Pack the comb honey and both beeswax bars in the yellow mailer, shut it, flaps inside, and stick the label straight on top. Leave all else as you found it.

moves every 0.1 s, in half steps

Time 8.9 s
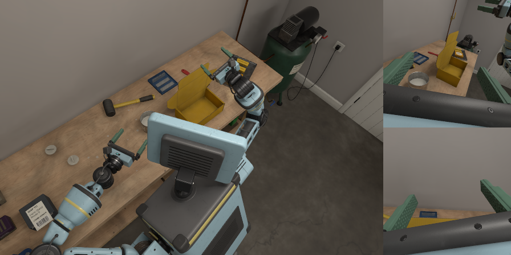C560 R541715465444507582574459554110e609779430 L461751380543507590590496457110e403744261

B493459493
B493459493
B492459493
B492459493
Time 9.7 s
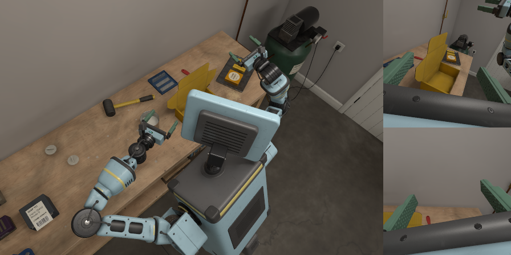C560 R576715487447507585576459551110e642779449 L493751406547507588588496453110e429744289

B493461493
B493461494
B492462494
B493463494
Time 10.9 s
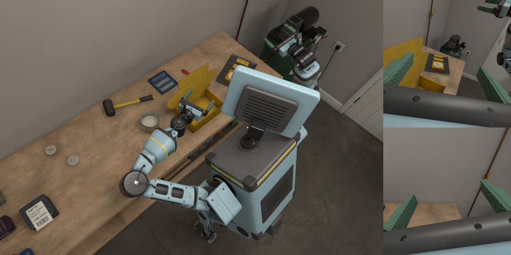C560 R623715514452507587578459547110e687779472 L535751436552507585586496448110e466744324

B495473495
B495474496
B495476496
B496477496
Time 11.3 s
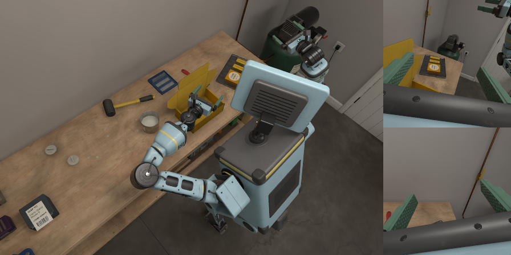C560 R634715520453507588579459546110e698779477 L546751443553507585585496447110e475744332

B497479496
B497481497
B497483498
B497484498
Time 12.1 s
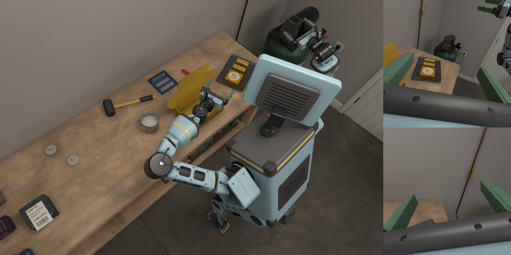C560 R649715527454507589580459544110e712779483 L559751452554507584584496446110e486744342

B499494499
B499496499
B499497500
hold
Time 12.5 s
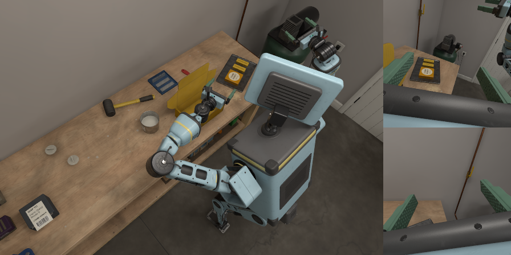C560 R651715528454507589580459544110e714779484 L561751454554507584584496446110e488744343

hold
hold
hold
hold
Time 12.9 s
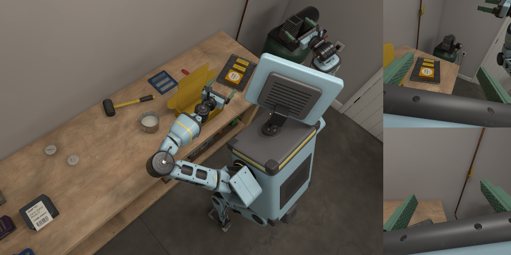C560 R651715528454507589580459544110e714779484 L561751454554507584584496446110e488744343

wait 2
L500498500
L500494496502502498500
L500490494504504498500
L499486490504508496500
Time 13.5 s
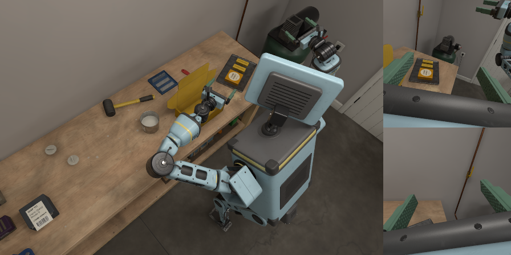C560 R651715528454507589580459544110e714779484 L561750453556506583583496445110e488745343

L499482488504510496500
L499480484504512496500
L497482482504512498500e495512486
L494486477504512500500e493516481
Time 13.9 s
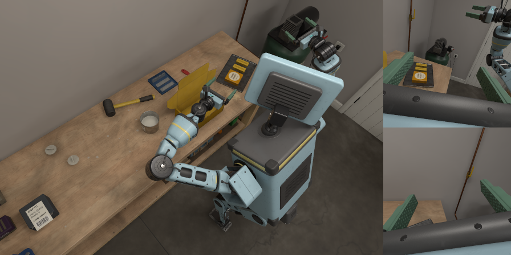C560 R651715528454507589580459544110e714779484 L561746450562501578578496438110e487747340

L490492473500514502500e494518479
L486496473498514504500e494518477
L482508476493512507500e494520479
L474516476491508511500e496520478
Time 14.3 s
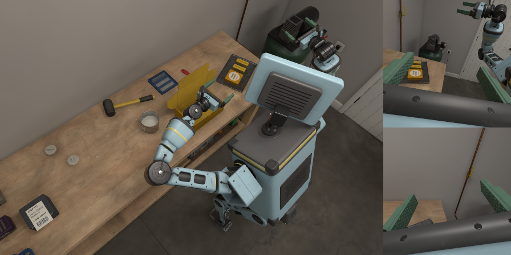C560 R651715528454507589580459544110e714779484 L558745444569505572572498431110e486750336

L466524477487502513500e496520474
L455532480483498515500e496520472
L445538484478494518500e498518478
L435546489476488518500e498518476
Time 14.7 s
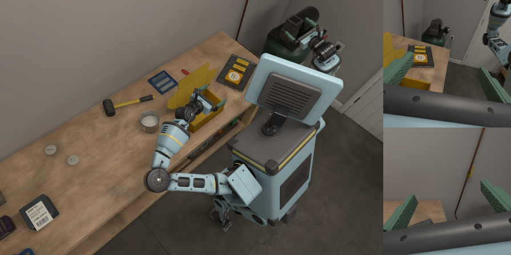C560 R651715528454507589580459544110e714779484 L549752440568521571573498431110e485755330

L424544492476480518500e500514476
L416546491474474518500e498520474
L410542491475470516500e500516476
L409540489477468514500e502510478
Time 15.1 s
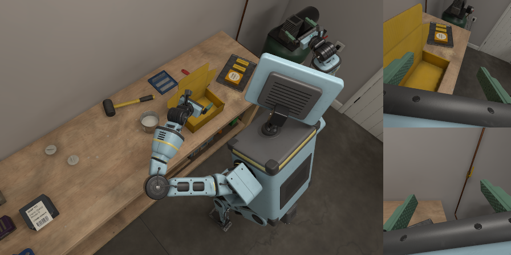C560 R651715528454507589580459544110e714779484 L531761438551542575584496446110e485759324

L409534489479466512500e500514478
L411526487483464511500e502510480
L417524485485466509500e501508482
L427518484487470507500e501504484
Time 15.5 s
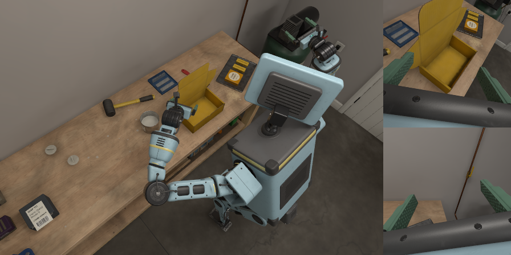C560 R651715528454507589580459544110e714779484 L512768435527556579595498469110e485761320

L439514487490474505500e499504490
L451510490492478505500e499502492
L467508491494484504500e501502492
L482502495498492502500e500500494
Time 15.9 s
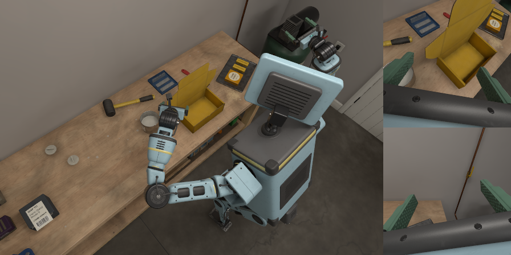C560 R651715528454507589580459544110e714779484 L501770433512561578599500485110e486762318

L494500498e500500498
Le500500502
hold
hold
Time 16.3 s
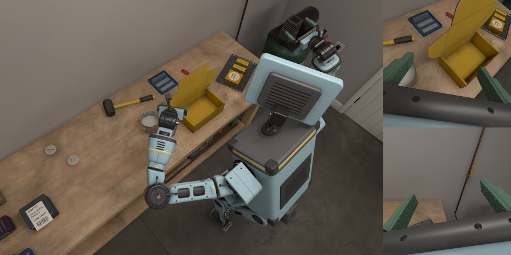C560 R651715528454507589580459544110e714779484 L500770433511562578599500486110e486762317

R492522501496498498500
R484548503491496493500
R472578504483494489500
R463600505477494484500
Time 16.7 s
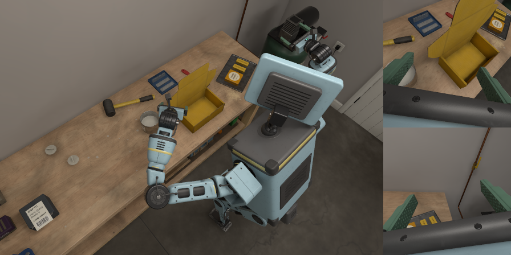C560 R647727529452517586576458550110e712783485 L500770433511562578599500486110e486762317

R459614505475492484500
R457618505473492484500
R456620504473492484500
R455616506471492484500
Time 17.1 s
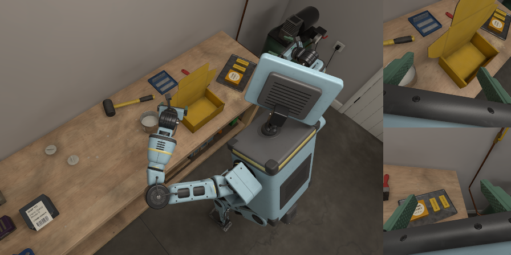C560 R637753530451539578568461562110e709793485 L500770433511562578599500486110e486762317

R453616510471492484500
R451612512471492486500
R449612514469492487500
R447608516469492487500
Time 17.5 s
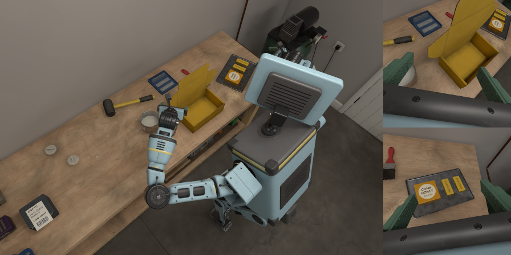C560 R627777533452560564560470574110e709796484 L500770433511562578599500486110e486762317

R446604518469492487500e493476511
R444600520469492489500e480482518
R444600522469494491500e458508527
R442602521467494491500e437538529
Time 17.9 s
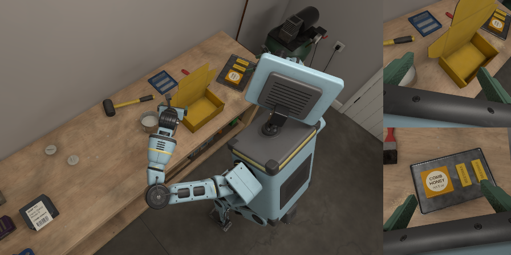C560 R615800537455577545554484583110e705794488 L500770433511562578599500486110e486762317

R440600521467492491500e422550528
R444590520469492489500e422546522
R457576515475494492500
R469554510482496495500
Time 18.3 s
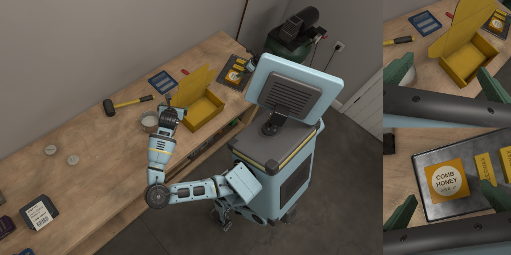C560 R604817541459588525549499587110e689803493 L500770433511562578599500486110e486762317

R484528505
hold
hold
hold
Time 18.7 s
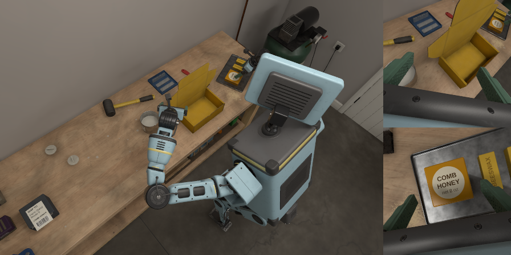C560 R603820541459588523549500587110e686805494 L501770433511561578599500485110e486762317

R494516506500498500500
R483534511
R477548512500496500500
R479552512500494500500
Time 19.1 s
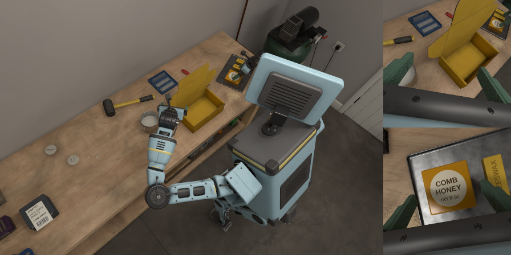C560 R599827543458588522546500589110e684807493 L500770433511562578599500486110e486762317

R485554509
R494548506
R498540502
R500534500
